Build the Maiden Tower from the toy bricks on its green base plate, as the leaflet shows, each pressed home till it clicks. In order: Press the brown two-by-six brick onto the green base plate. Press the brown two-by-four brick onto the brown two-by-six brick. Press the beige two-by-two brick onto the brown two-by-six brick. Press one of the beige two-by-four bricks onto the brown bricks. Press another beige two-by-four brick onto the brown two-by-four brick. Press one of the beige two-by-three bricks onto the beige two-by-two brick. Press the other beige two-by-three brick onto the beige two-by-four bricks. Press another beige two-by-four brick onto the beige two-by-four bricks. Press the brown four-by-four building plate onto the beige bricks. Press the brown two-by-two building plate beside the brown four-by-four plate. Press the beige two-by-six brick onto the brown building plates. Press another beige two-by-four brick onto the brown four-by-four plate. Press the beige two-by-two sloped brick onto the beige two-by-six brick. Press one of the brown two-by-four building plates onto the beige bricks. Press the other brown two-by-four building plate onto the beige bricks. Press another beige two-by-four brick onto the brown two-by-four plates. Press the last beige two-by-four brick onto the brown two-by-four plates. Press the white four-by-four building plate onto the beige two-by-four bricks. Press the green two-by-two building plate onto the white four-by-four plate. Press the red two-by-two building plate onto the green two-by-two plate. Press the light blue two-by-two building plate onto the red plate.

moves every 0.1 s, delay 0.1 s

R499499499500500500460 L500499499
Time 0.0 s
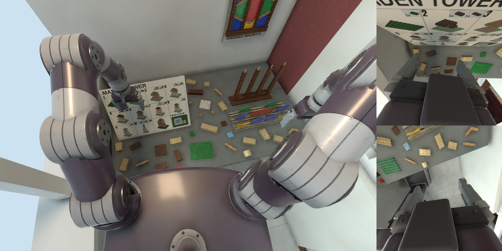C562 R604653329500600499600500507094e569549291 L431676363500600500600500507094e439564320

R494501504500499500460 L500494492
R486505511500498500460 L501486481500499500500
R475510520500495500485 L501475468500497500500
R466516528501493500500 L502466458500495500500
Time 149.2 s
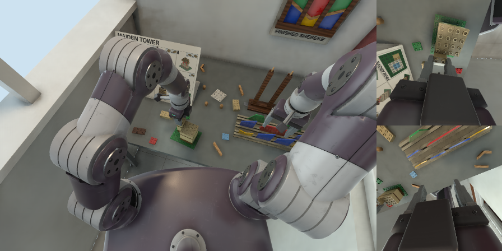C561 R579646320500600500585500448071e553539279 L490673346500600501457501410031e473559309

L499505499
L499501499
L499500499
hold
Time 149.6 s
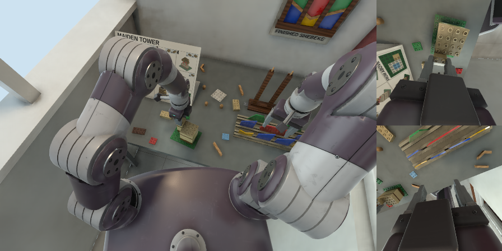C562 R579646320500600500585500448071e553539279 L489672345500600501457501410031e473558308

hold
L499500499500500501514
L499500499500500501509
hold
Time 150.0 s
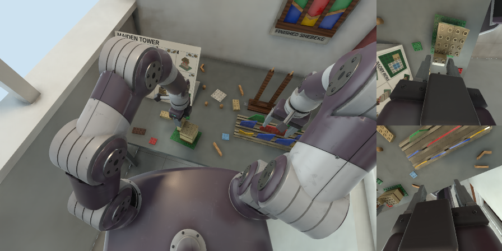C562 R579646320500600500585500448071e553539278 L489672345500600501457500410043e473558308

hold
hold
hold
L499488499
L496479499500498500500
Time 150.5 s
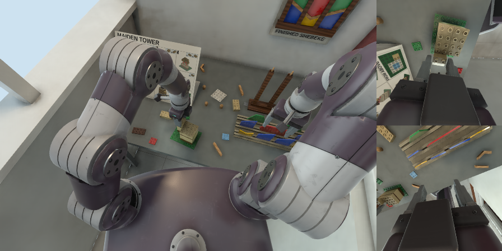C562 R579646320500600500585500448071e553539278 L489672345499600501457500410040e473558308

L484481499500490499500
L470491498500480499536
L459501499500467500500
L455508499500458500500
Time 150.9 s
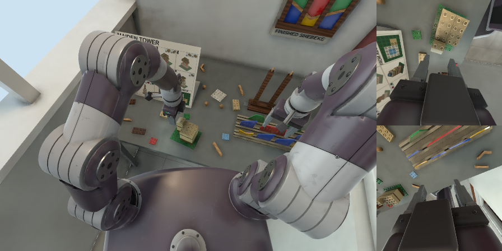C562 R579646320500600500585500448071e553539279 L481666345500600501476501403063e468553305

L456512499499453500500
L458512499499452500500
L460512499500452501500
L461514498500452501500
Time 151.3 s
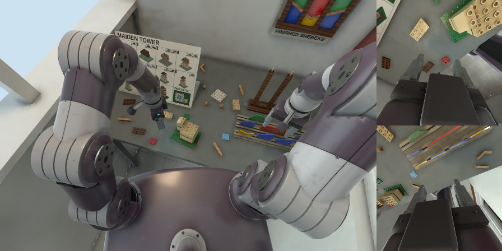C562 R579646320500600500585500448071e553539278 L463671344501600500542500409076e459554307

L461516498500452501500
L459517499500454501500
L460519499500459500500
L464520499501466500500
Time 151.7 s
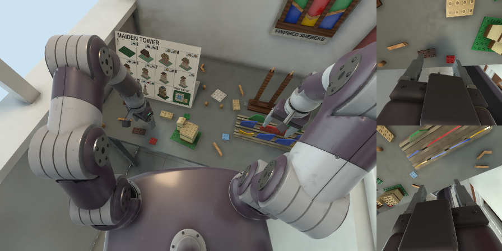C562 R579646320500600500585500448071e553539278 L447678344501600500590499456076e449558311

L474519499501477501500
L485515499500488501500
L494509499
hold
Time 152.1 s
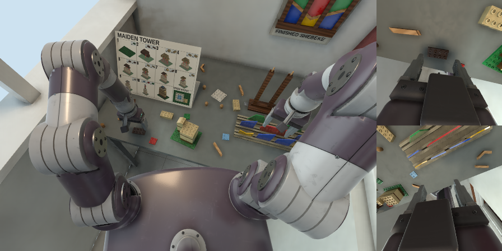C562 R579646320500600500585500448071e553539278 L438685344501600500599499483076e442564315

hold
hold
L498509499
L497519498
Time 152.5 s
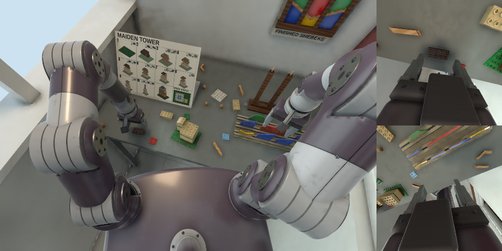C562 R579646320500600500585500448071e553539278 L437686344500600500599500483076e442565315

L497522499
L499519499
L500513499
L500508498
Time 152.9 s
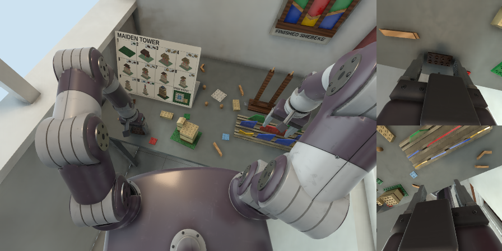C562 R579646320500600500585500448071e553539278 L437695343500600500599500483076e441571319

L500503499
hold
hold
L500499499500500500460
L500499499500500500460
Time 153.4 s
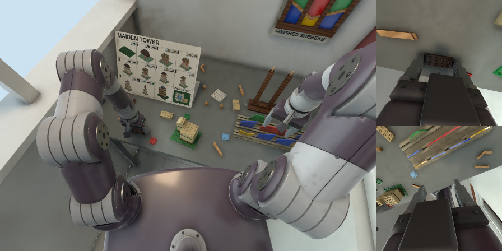C562 R579646320500600500585500448071e553539278 L437696343500600500599500483076e441573320

L500499499500500500460
L500499499501500500490
L500499499501500500490
L499499499500500500490
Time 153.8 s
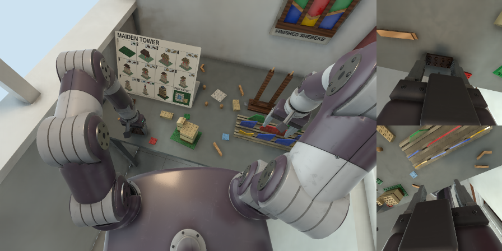C562 R579646320500600500585500448071e553539278 L437696343500600500599500483063e441573320

hold
hold
hold
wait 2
L500488499
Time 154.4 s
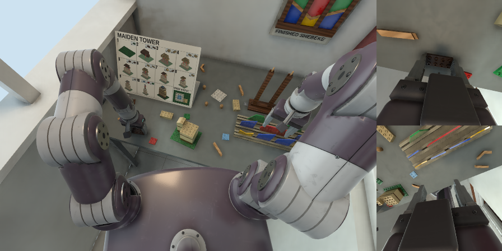C562 R579646320500600500585500448071e553539278 L437696343500600500599500483063e440573320

L502476499
L508471499500497500500
L517473497500492500500
L530471496500483500500
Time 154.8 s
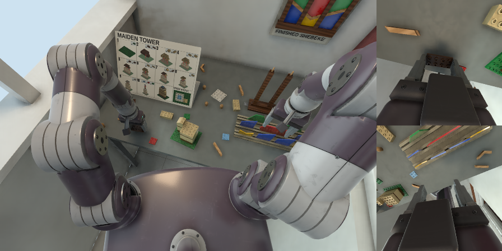C562 R579646320500600500585500448071e553539278 L439687343500600501599500486063e442567316

L541469495499475499500
L548467494499468499500
L552468493499462499500
L554470493500459499500
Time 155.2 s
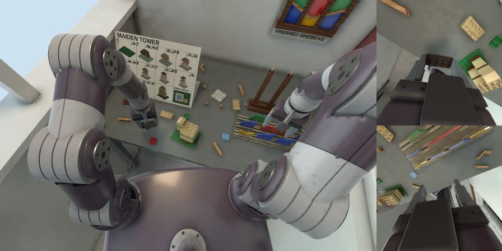C562 R579646320501600500585500448071e553539278 L456674342499600501597501525063e452557309

L555472493500459498500
L557476493500460498500
L556481493499464498500
L551491494499471499500
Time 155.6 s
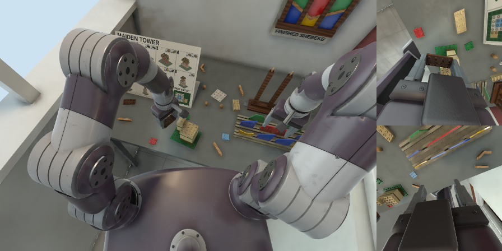C562 R579646320501600500585500448071e553539279 L479663340499600501567500575063e464550301

L542502495500479499500
L526510497500488499500
L513513498500494498500
L504509499500497499500
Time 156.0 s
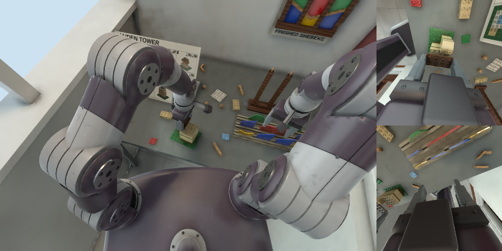C562 R579646320500600500585500448071e552539278 L494665338499600500545500589063e473552300

hold
hold
hold
L501504498
L502509498
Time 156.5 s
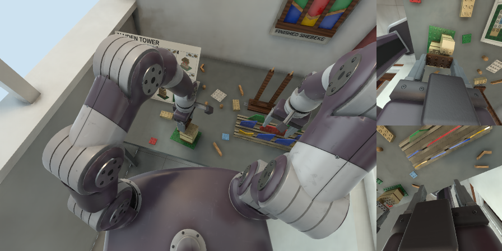C562 R579646320500600500585500448071e553539278 L495666338500600500543500590063e474553301

L501511498
L500510499
L498508500
L498506500
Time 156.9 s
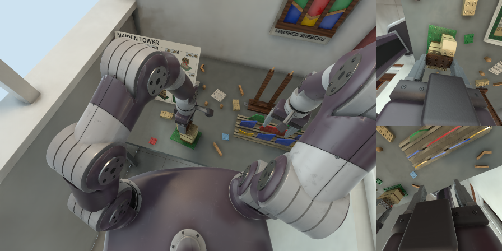C562 R579646320500600500585500448071e553539278 L496671338499600500543500590063e476556303

L498504500
L499503500
L499503499
L499504499
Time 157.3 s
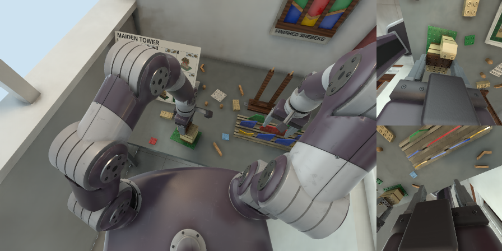C562 R579646320500600500585500448071e553539278 L495673338500600500543500590063e476557304

L499505499501500499500
L499507499502500498500
L499509499502500499500
L499511499501500501500
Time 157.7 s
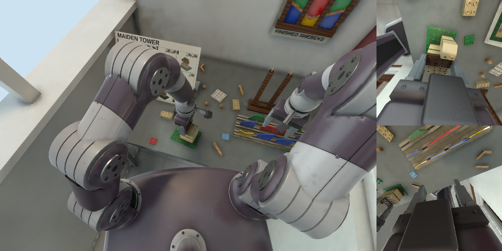C561 R579646320500600500585500448071e553539279 L495674338501600502543498590063e476558305

L499510499498500503500
L499509499496500503500
L499509499496500500500
L499508499
